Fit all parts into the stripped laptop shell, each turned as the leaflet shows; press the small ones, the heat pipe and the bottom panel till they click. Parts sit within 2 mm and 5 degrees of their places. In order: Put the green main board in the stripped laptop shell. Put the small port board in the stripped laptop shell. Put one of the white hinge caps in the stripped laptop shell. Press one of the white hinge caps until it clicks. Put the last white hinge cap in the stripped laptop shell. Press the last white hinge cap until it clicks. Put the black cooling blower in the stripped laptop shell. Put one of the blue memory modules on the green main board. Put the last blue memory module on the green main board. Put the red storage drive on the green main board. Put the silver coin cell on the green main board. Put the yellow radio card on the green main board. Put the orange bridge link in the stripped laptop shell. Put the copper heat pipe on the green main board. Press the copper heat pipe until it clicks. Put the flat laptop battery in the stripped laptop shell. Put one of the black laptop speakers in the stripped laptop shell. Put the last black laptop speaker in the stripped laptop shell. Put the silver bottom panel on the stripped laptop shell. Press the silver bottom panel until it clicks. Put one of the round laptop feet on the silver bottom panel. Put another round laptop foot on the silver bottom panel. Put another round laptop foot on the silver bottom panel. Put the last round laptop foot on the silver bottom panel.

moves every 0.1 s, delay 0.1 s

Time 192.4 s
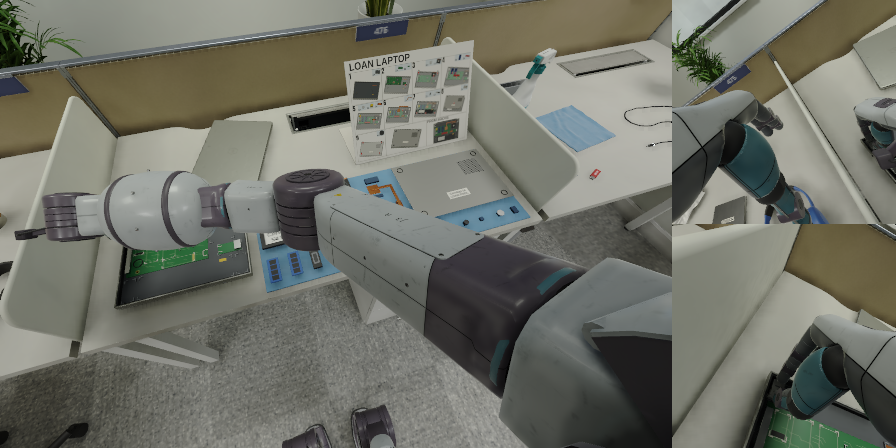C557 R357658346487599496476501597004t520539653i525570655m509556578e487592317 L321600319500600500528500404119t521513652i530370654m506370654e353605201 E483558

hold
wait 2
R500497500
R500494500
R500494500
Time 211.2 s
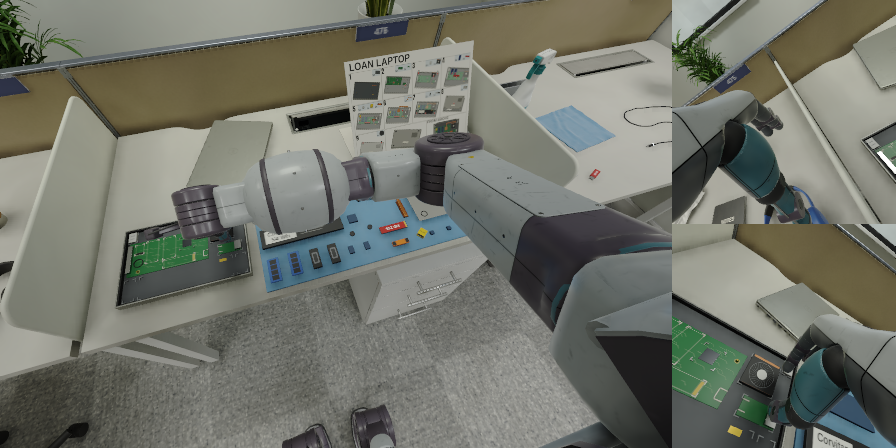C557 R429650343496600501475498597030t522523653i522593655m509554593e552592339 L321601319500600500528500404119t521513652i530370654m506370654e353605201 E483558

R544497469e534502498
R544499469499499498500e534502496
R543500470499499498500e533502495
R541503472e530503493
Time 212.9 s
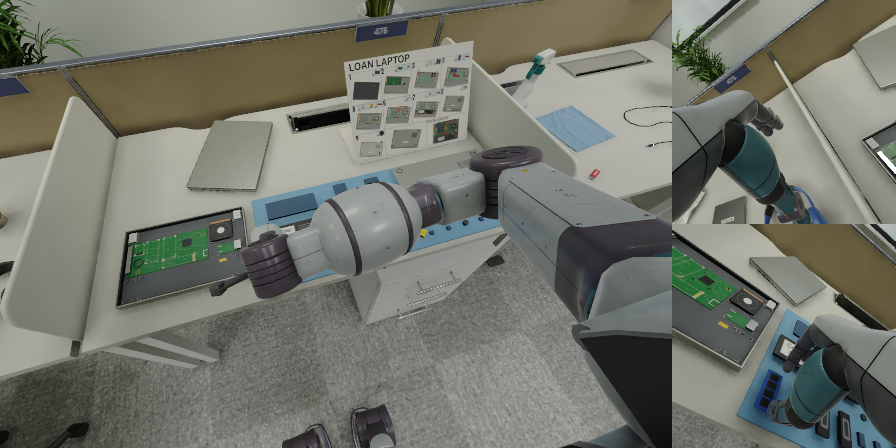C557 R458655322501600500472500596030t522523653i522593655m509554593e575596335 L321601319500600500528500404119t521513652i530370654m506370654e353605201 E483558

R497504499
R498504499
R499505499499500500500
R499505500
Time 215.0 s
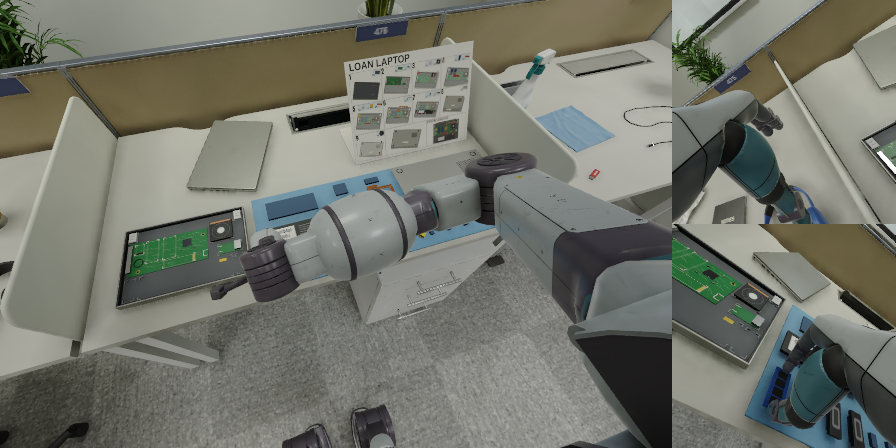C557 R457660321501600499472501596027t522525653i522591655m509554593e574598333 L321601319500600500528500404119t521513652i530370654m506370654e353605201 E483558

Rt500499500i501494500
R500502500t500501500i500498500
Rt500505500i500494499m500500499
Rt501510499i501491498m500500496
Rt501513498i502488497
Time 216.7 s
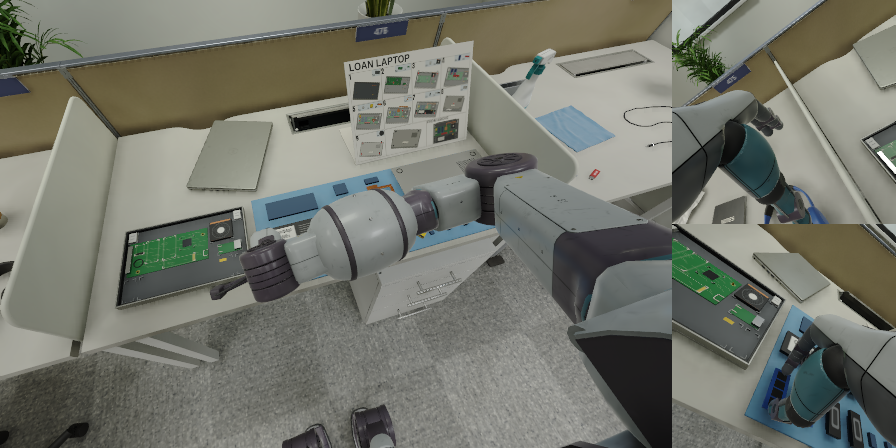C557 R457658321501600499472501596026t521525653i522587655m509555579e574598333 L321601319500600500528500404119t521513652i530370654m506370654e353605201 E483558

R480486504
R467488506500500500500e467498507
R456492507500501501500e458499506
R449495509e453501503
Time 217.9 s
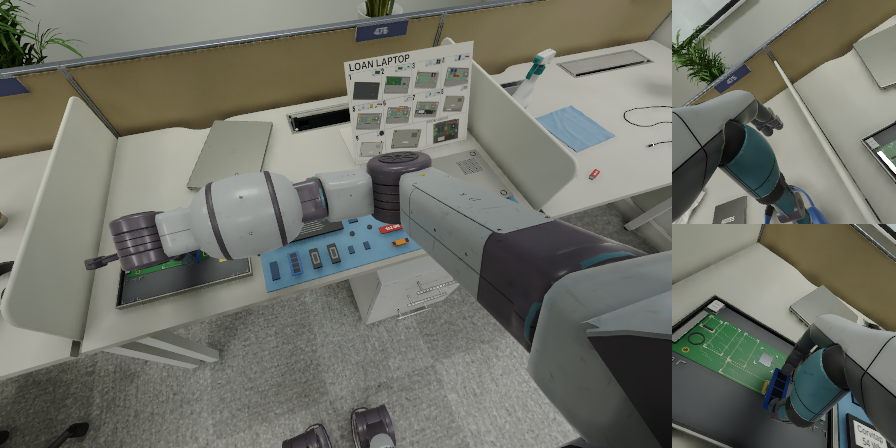C557 R400652331498600497475502597026t521525653i522587655m509555579e522597332 L321601319500600500528500404119t521513652i530370654m506370654e353605201 E483558

R448502509501501503500e457495487
R451504509e459495485
R456507507e463497485
R466509506500500502500e472499486
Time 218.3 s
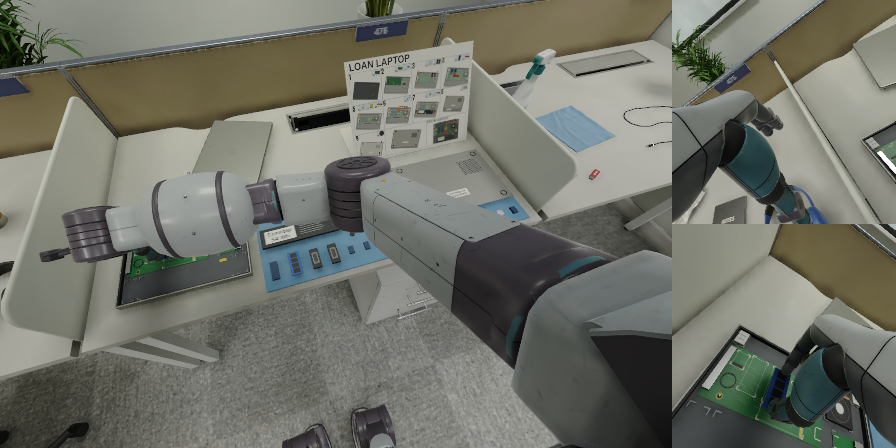C557 R379654335496600498476502597026t521525653i522587655m509555579e503594326 L321601319500600500528500404119t521513652i530370654m506370654e353605201 E483558

R478512504e483501489
R489511503
hold
R500502501
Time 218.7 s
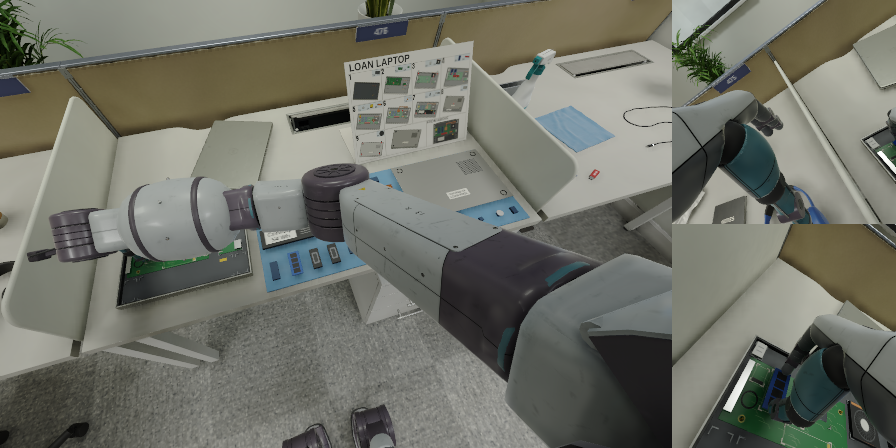C557 R373658336495600497476502597026t521525653i522587655m509555579e498595323 L321601319500600500528500404119t521513652i530370654m506370654e353605201 E483558

R500501501501500501500
R500501500
hold
hold
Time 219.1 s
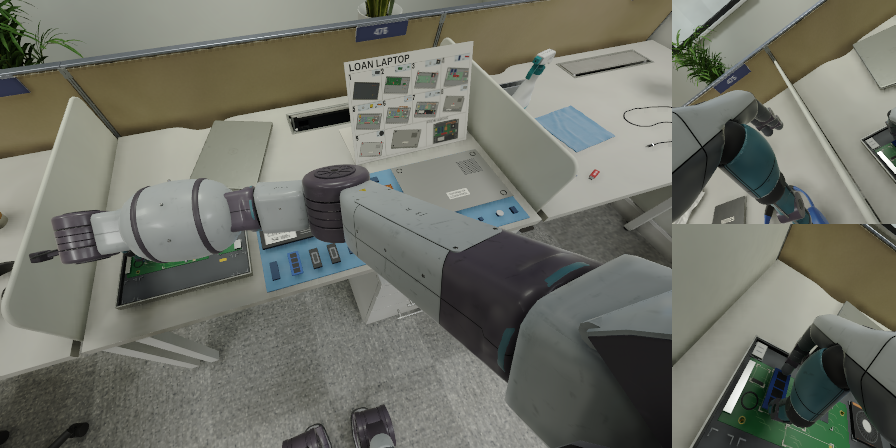C557 R373658336494600498476501597026t521525653i522587655m509555579e498595323 L321601319500600500528500404119t521513652i530370654m506370654e353605201 E483558

R500502499501500499500
R500503499502500498500
R500504499
R500503500
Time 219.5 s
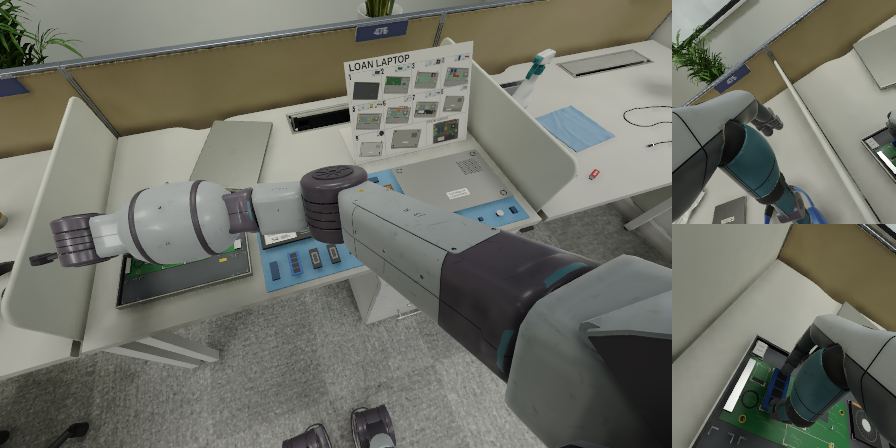C557 R373659336496600500476499597026t521525653i522587655m509555579e497595322 L321601319500600500528500404119t521513652i530370654m506370654e353605201 E483558

R500503500
R500502500
hold
R500502500
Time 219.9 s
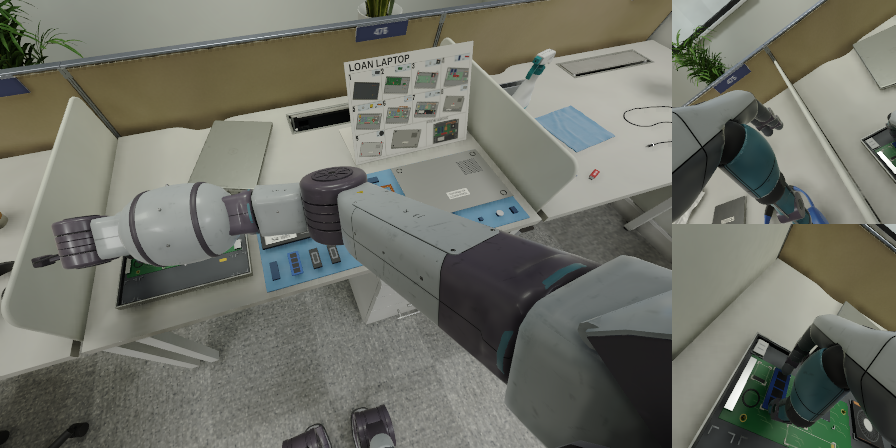C557 R373660336496600500476499597026t521525653i522587655m509555579e497596322 L321601319500600500528500404119t521513652i530370654m506370654e353605201 E483558

hold
R500503500
R500504500
R500500500
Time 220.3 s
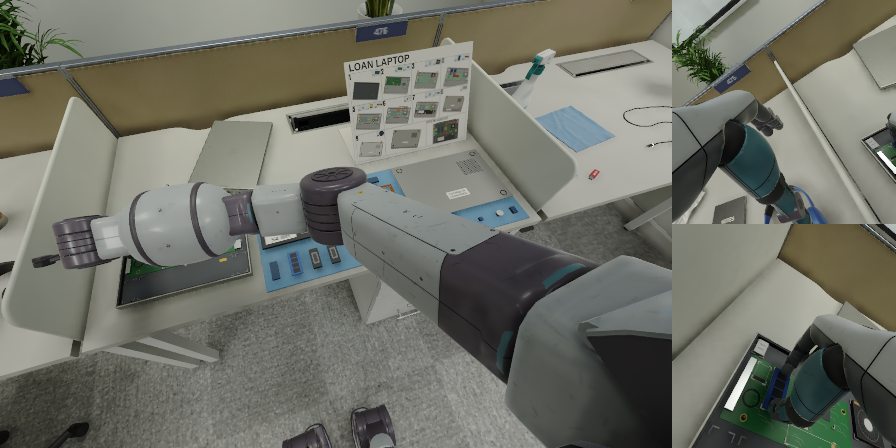C557 R373660336496600500476499597026t521525653i522588655m509555579e497596322 L321601319500600500528500404119t521513652i530370654m506370654e353605201 E483558

hold
hold
hold
hold
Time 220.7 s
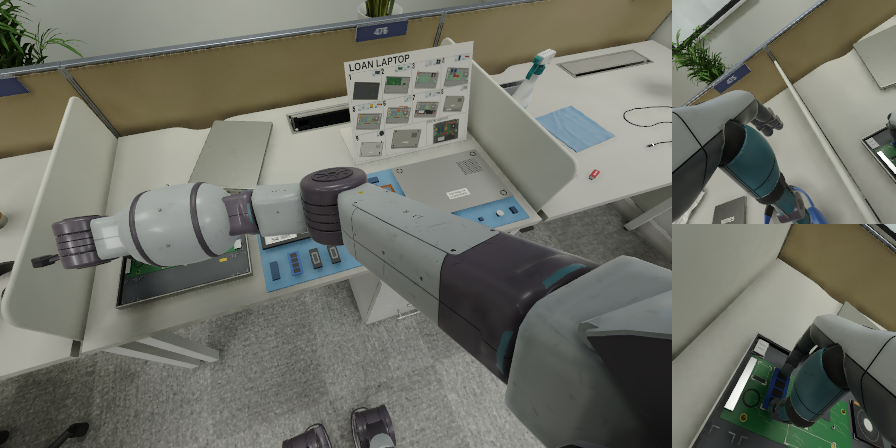C557 R373660336496600500476499597026t521525653i522588655m509555579e497596322 L321601319500600500528500404119t521513652i530370654m506370654e353605201 E483558

hold
R500501500
R500503500
R500506500
R500508500
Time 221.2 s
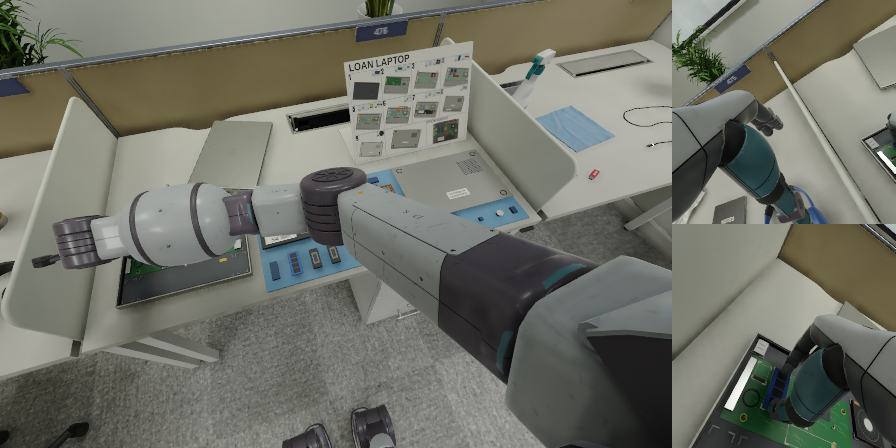C557 R373660336496600500476499597026t521525653i522588655m509555579e497596322 L321601319500600500528500404119t521513652i530370654m506370654e353605201 E483558

R500509500
R500509500
R500509500
R500510500
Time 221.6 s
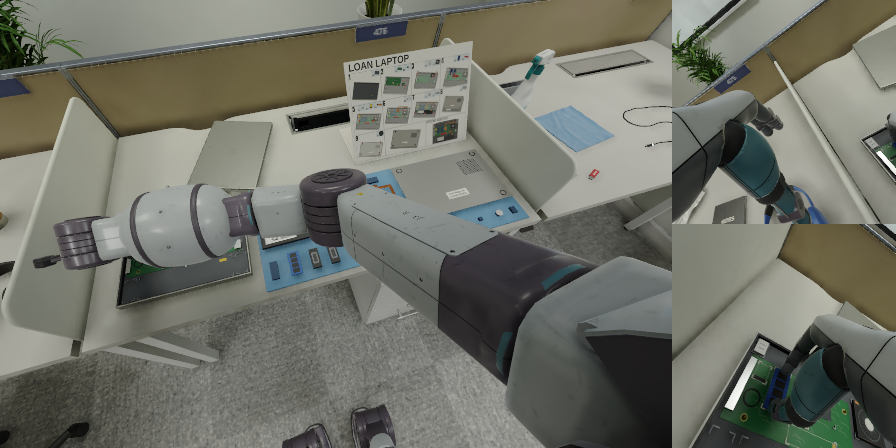C557 R372660336496600500476499597026t521525653i522587655m509555579e497596322 L321601319500600500528500404119t521513652i530370654m506370654e353605201 E483558

hold
hold
R500511500
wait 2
R500501501t501511498i501490498
R500501500t501506499i501496499m500499505
Rt501500500i500502500m500500507
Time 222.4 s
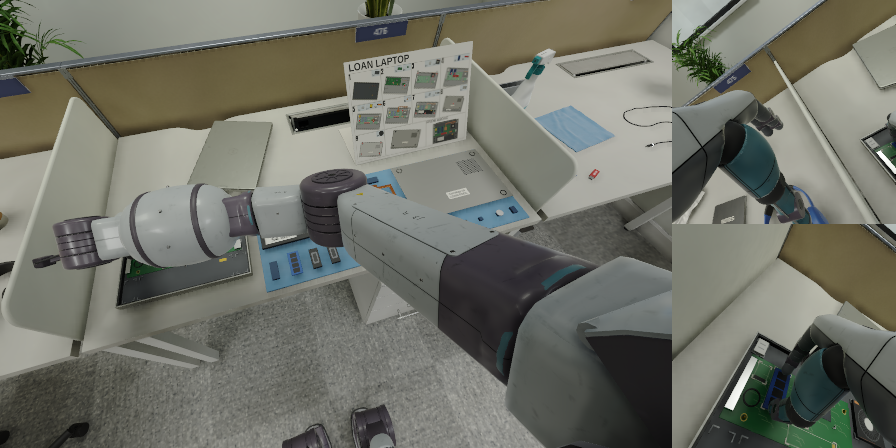C557 R373660336496600500476499597026t521525653i522587655m509555580e497596321 L321601319500600500528500404119t521513652i530370654m506370654e353605201 E483558

R500500500t500498500i499505500m500498510
R501493500i499506500m500500509
R504486500t500498500
R516483499500499499500i500501500
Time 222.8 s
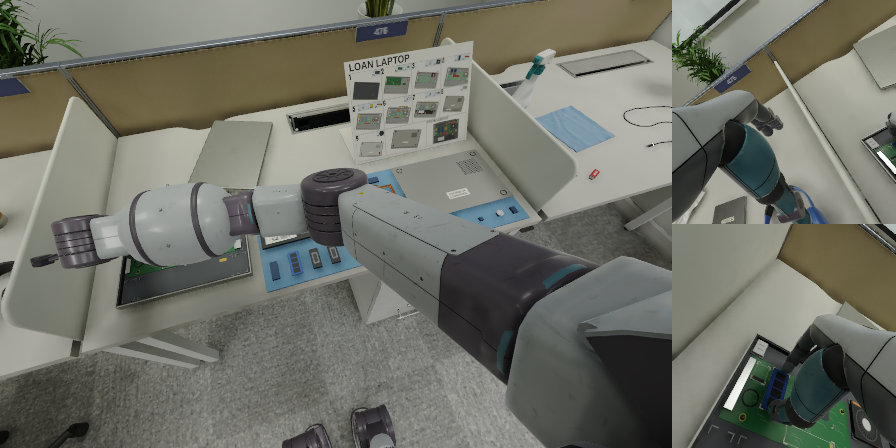C557 R374657336496600500476499597030t521524653i522593655m509554592e498596322 L321601319500600500528500404119t521513652i530370654m506370654e353605201 E483558

R530485498e527497517
R543489497e538500519
R551492496e545503518
R554496495e548505516
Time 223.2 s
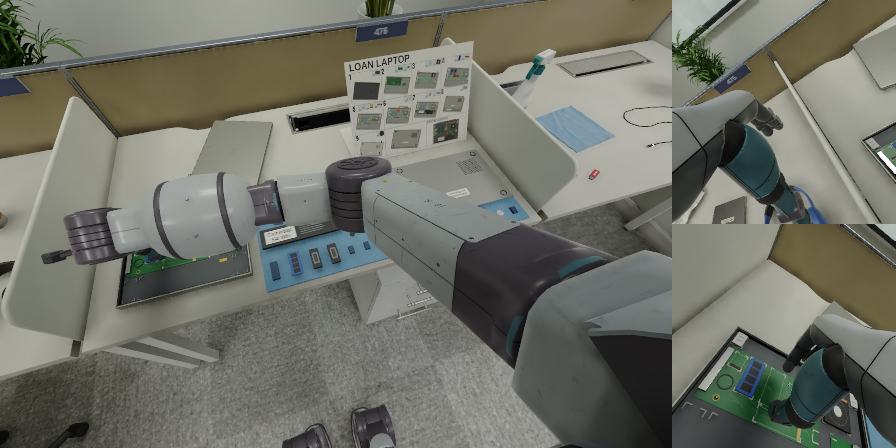C557 R390652334496600501475499597030t521523653i522593655m509555592e513596330 L321601319500600500528500404119t521513652i530370654m506370654e353605201 E483558

R554498495e548505514
R554499495499500498500e548504511
R554499495499499498500e548502509
R555498496e549500508
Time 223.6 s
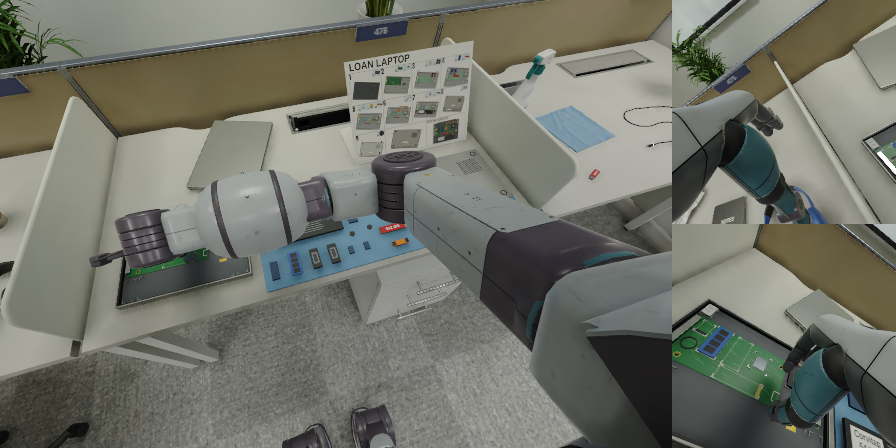C557 R412651332497600500474499597030t521523653i522593655m509555592e534598335 L321601319500600500528500404119t521513652i530370654m506370654e353605201 E483558

R555499495e549499506
R555499495499500498500e549498504
R554499495e549497502
R554499495e550496501
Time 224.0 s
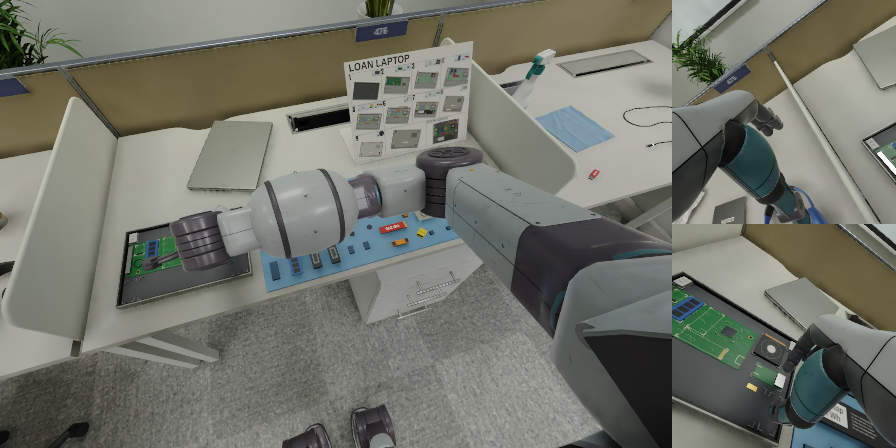C557 R435650330498600500474499597030t521523653i522593655m509555592e555597337 L321601319500600500528500404119t521513652i530370654m506370654e353605201 E483558

R555499495500499498500e551495499
R555500495e552493496
R554502495e553492494
R550504496e550492492
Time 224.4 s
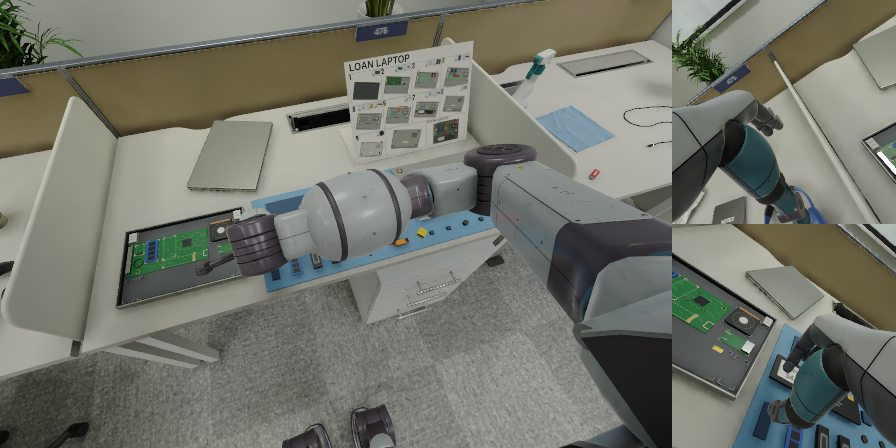C557 R458650328499600501473499596030t521523653i522593655m509555592e577594335 L321601319500600500528500404119t521513652i530370654m506370654e353605201 E483558

R545507496e545493490
R532510497
R520514498
R509511499
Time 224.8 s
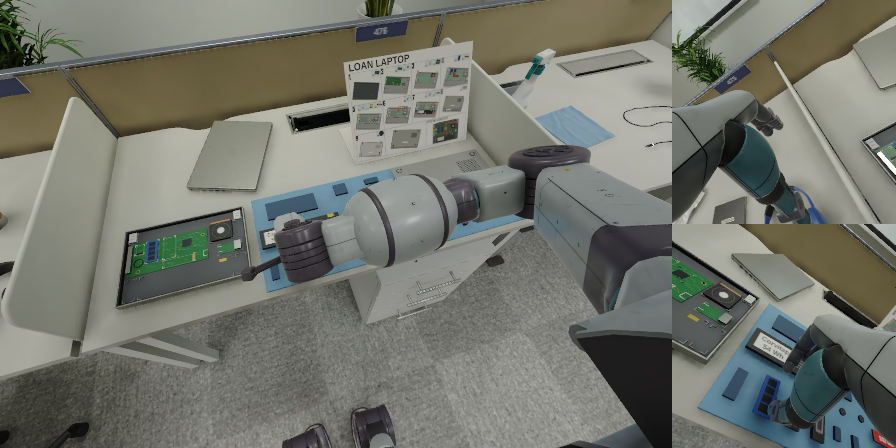C557 R472654327499600500473500596030t521523653i522593655m509555592e592593331 L321601319500600500528500404119t521513652i530370654m506370654e353605201 E483558

R502504500500500499500
hold
R500500500
hold
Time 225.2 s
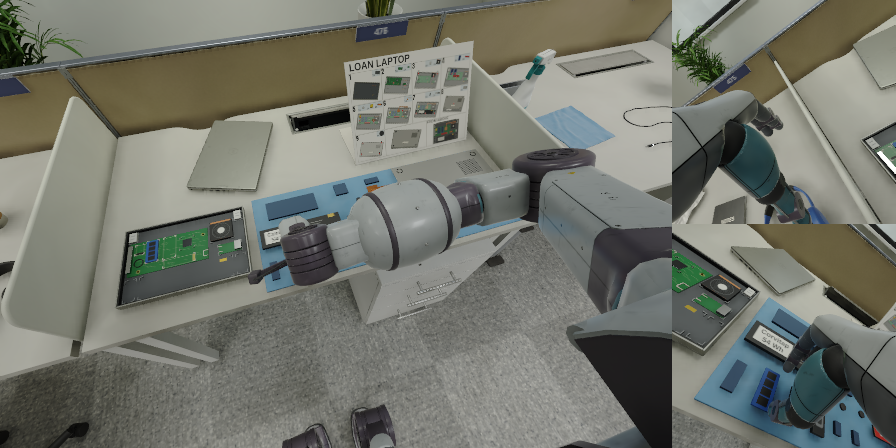C557 R473655327500600500473500596030t521523653i522593655m509555592e593593330 L321601319500600500528500404119t521513652i530370654m506370654e353605201 E483558

R498500500
R496501500
R495502499499499500500
R495503499
R496503499
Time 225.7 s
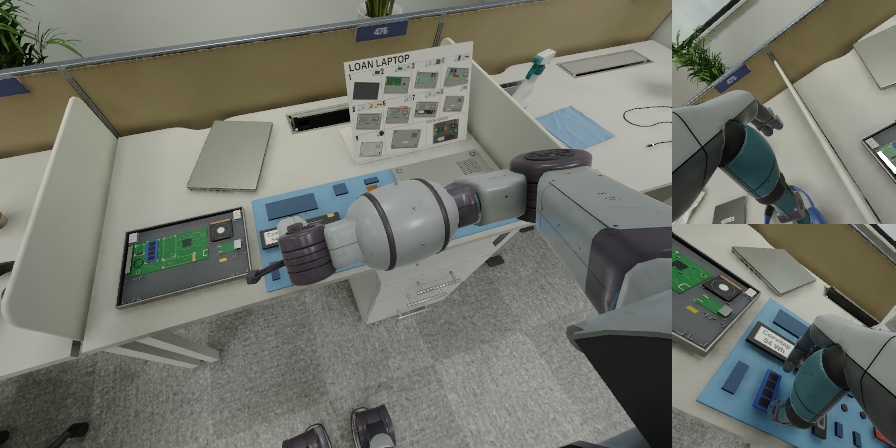C557 R472655327500600499472501596030t521523653i522593655m509555592e591594331 L321601319500600500528500404119t521513652i530370654m506370654e353605201 E483558

R497503499
R498503499
R498504500
R499505500
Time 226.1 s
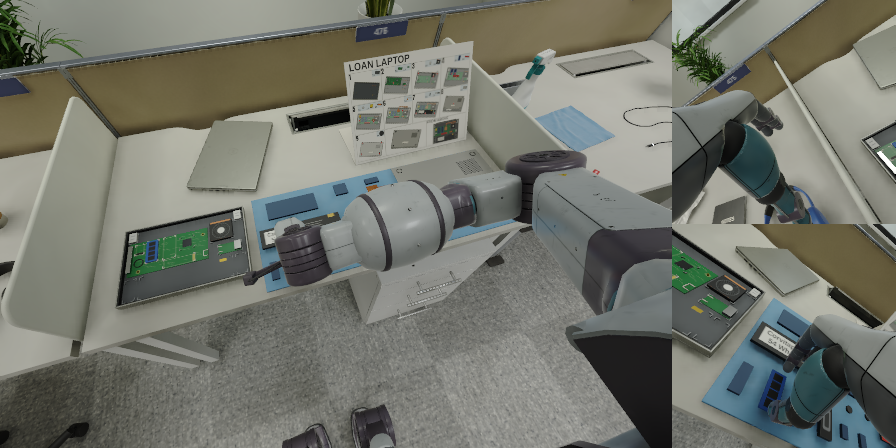C557 R470657326500600499472501596030t521523653i522593655m509555592e590595331 L321601319500600500528500404119t521513652i530370654m506370654e353605201 E483558

R500505500
R500505500
R500505500e498499501
R500504499
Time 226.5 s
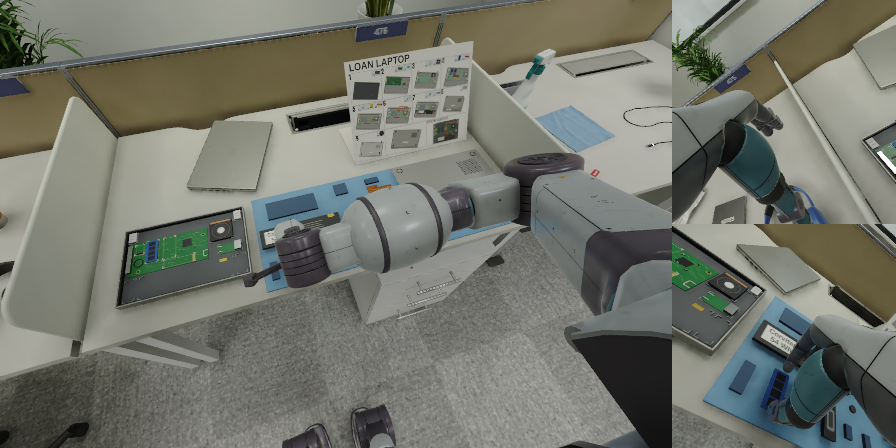C557 R470659326500600499472501596030t521523653i522593655m509555592e590595330 L321601319500600500528500404119t521513652i530370654m506370654e353605201 E483558

R500502500
R501502500
R501502500
R500503499
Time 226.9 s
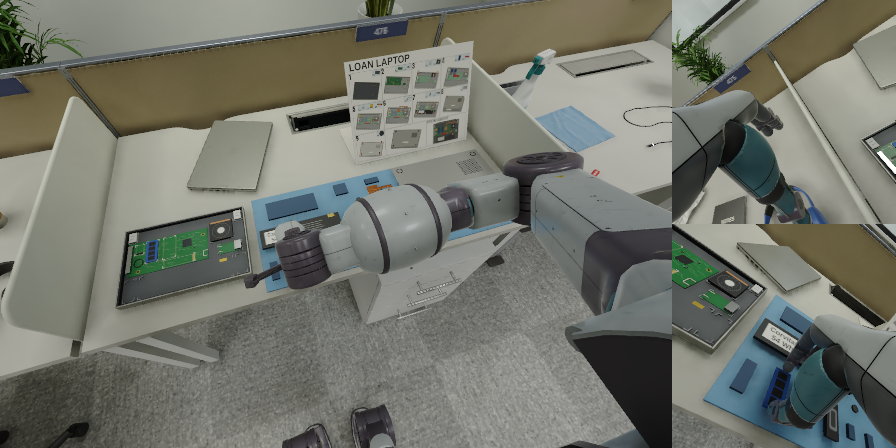C557 R470660326500600499472501596030t521523653i522593655m509555592e590595330 L321601319500600500528500404119t521513652i530370654m506370654e353605201 E483558

hold
R500500500
Ri500499500
R500500500
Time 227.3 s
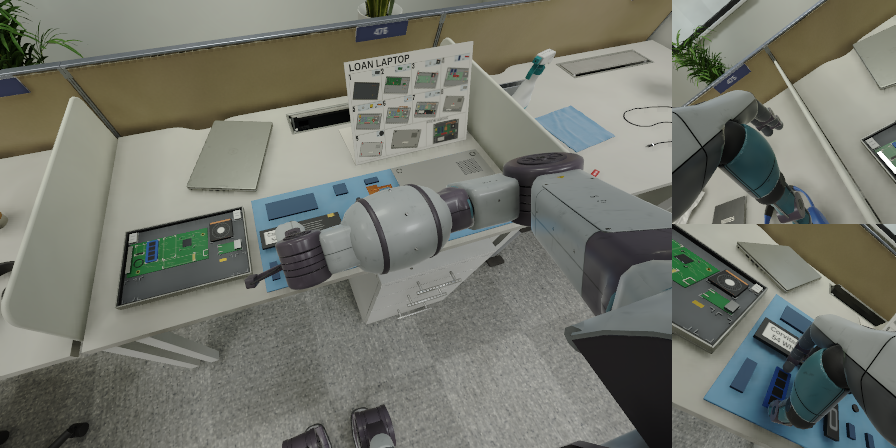C557 R470660326500600499472501596030t521523653i522593655m509555592e590595330 L321601319500600500528500404119t521513652i530370654m506370654e353605201 E483558

hold
Rt501500500
hold
Rt500504500i500496500
R500501500t500505500i501495500
Ri501495500
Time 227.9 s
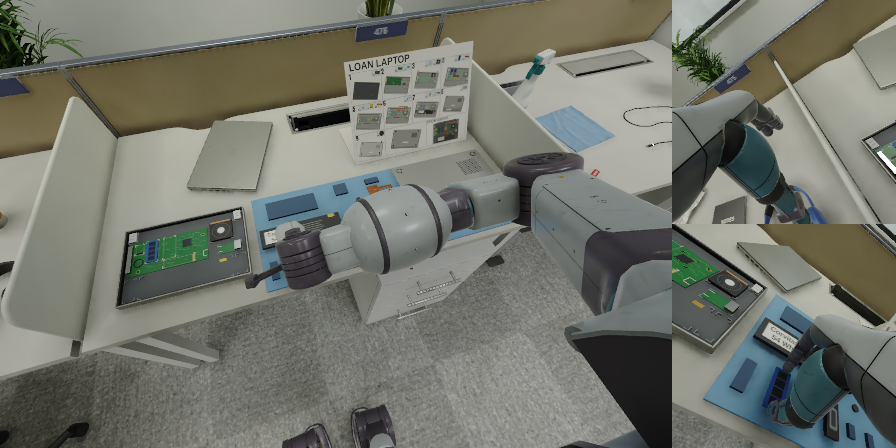C557 R470660326500600499472501596028t521525653i522591655m509555592e590595330 L321601319500600500528500404119t521513652i530370654m506370654e353605201 E483558

Rt500499500i501495500
R500502500i500495500
Rt500502500i500498500
Rt501508499i501494499m500500498
Rt501513498i501490498m500499496
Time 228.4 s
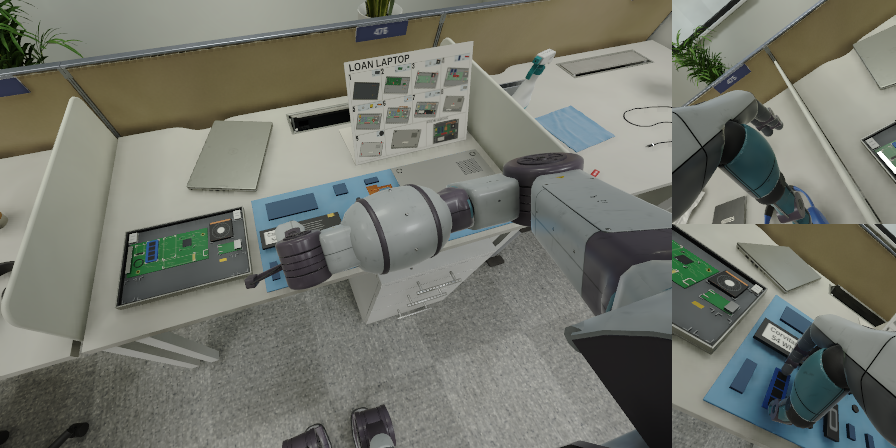C557 R470660326500600500472500596026t521525653i522587655m509555592e590595330 L321601319500600500528500404119t521513652i530370654m506370654e353605201 E483558

Rt501514497i501488497
R500501500t501513498m500500496
Rm500500496
Rm500500496
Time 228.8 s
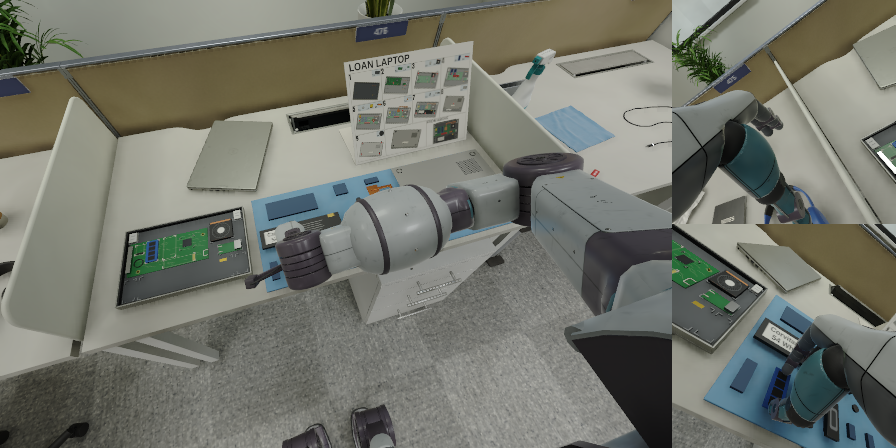C557 R470660326500600500472500596025t521526653i522588655m509554587e590595330 L321601319500600500528500404119t521513652i530370654m506370654e353605201 E483558

R500502500m500500496
hold
Rm500500496
hold
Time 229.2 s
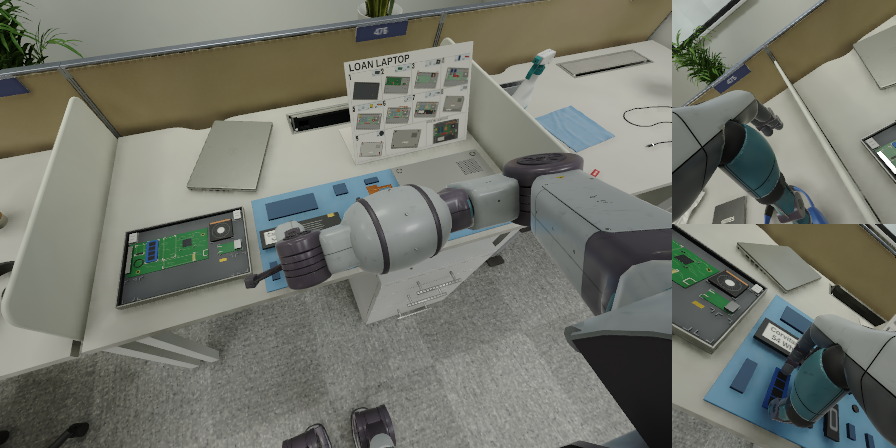C557 R470660326500600499472501596025t521526653i522588655m509554583e590595330 L321601319500600500528500404119t521513652i530370654m506370654e353605201 E483558

hold
R499493500m500501498
R496487500
R484484502
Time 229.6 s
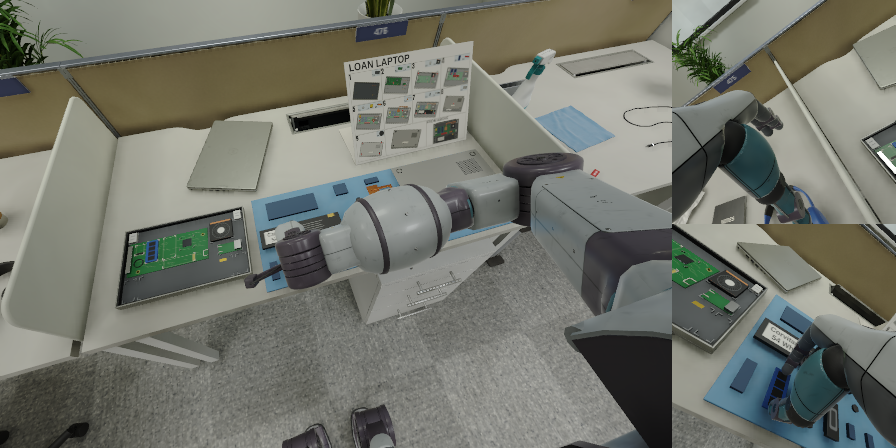C557 R470658326500600499472501596025t521526653i522588655m509555579e589595331 L321601319500600500528500404119t521513652i530370654m506370654e353605201 E483558

R471487504e470500510
R458490506500501501500e458502512
R450494508e452504510
R447497508499500501500e449506507
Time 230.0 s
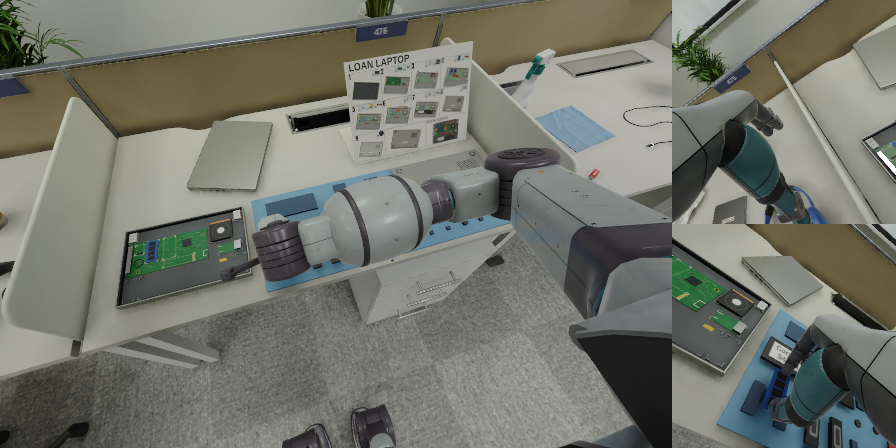C557 R456653328499600499473501596025t521526653i522588655m509555579e573596335 L321601319500600500528500404119t521513652i530370654m506370654e353605201 E483558

R446497508e450505504
R447499507500500502500e451505502
R447499507e452503500
R447500508e452502498
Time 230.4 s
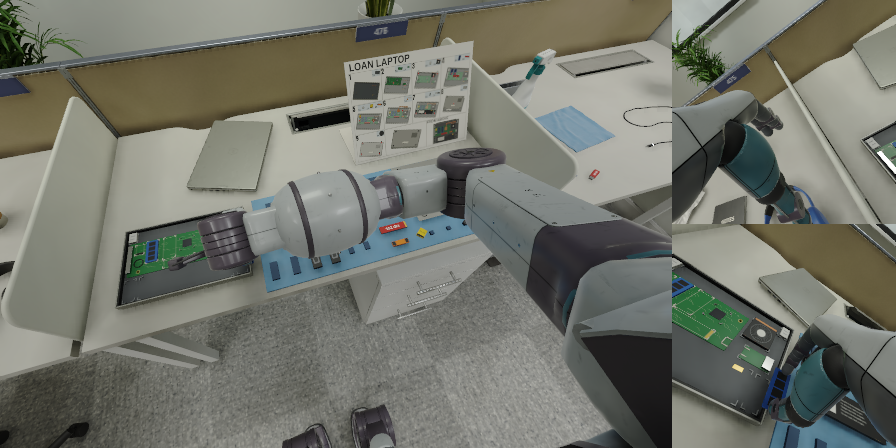C557 R434652331498600498473501596025t521526653i522588655m509555579e552598336 L321601319500600500528500404119t521513652i530370654m506370654e353605201 E483558

R446499508500500502500e452500497
R447500507e453500495
R447501507501501502500e454500493
R447501508501501503500e454498492
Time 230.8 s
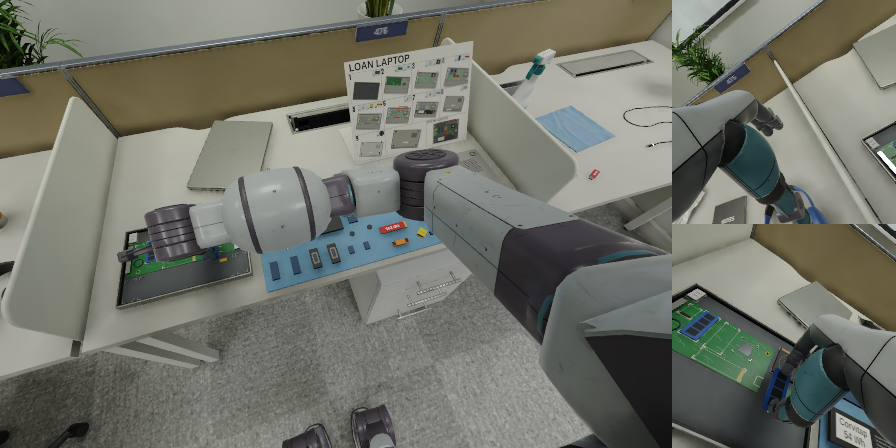C557 R411652334497600497473502596025t521526653i522588655m509555579e531598334 L321601319500600500528500404119t521513652i530370654m506370654e353605201 E483558

R448503508e456497490
R453505507e460498489
R460507506501500502500e466499488
R472511504e478502490
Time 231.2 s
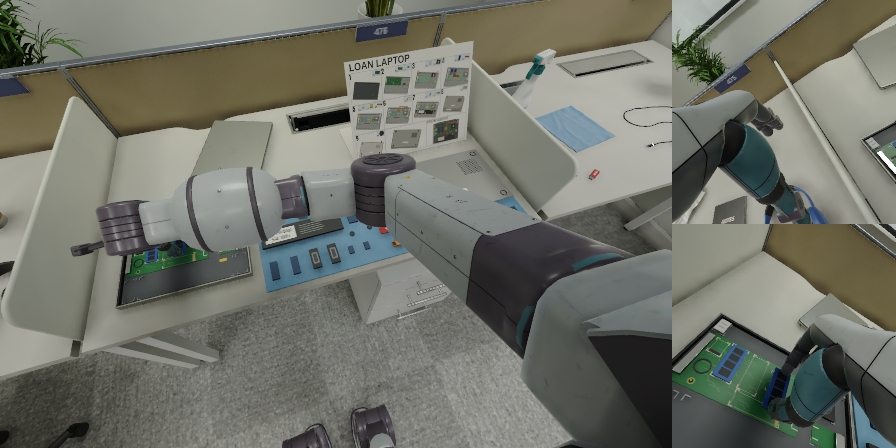C557 R390654337496600497474501596025t521526653i522588655m509555579e513596330 L321601319500600500528500404119t521513652i530370654m506370654e353605201 E483558

R484512503e488503492
R494510502
hold
R501501500500500501500
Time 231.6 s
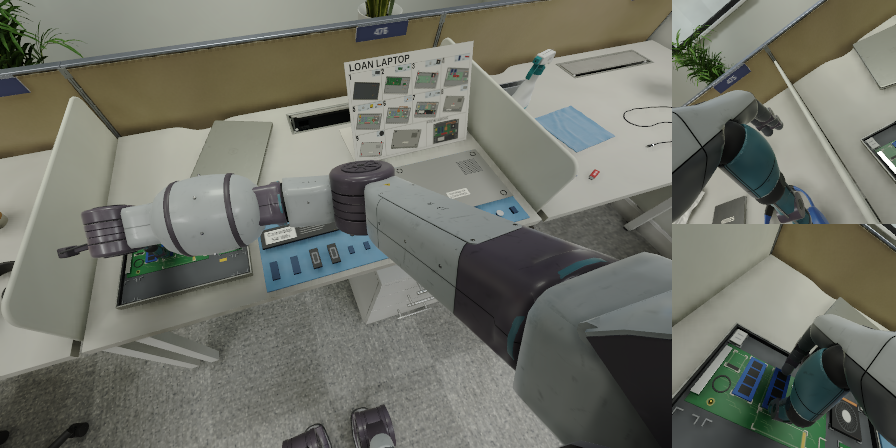C557 R384658339495600498474500597025t521526653i522588655m509555579e509597327 L321601319500600500528500404119t521513652i530370654m506370654e353605201 E483558

R501500500500500501500
hold
R500501501501500498500
R499503501502500497500
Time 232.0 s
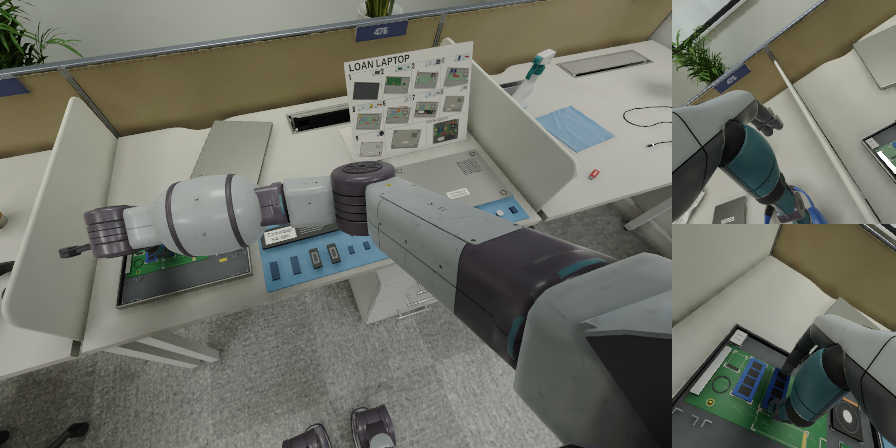C557 R384658339494600498474500597025t521526653i522588655m509555579e509597327 L321601319500600500528500404119t521513652i530370654m506370654e353605201 E483558

R499504500501500497500
R500504500
R500503500
R500502500
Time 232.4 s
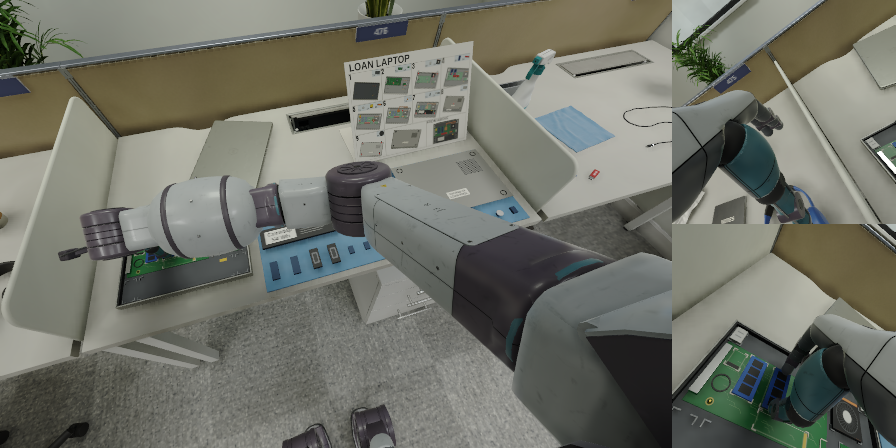C557 R384659339497600499474500597025t521526653i522588655m509555579e508597327 L321601319500600500528500404119t521513652i530370654m506370654e353605201 E483558

R500502500
R500502500
R500502500
R500503500
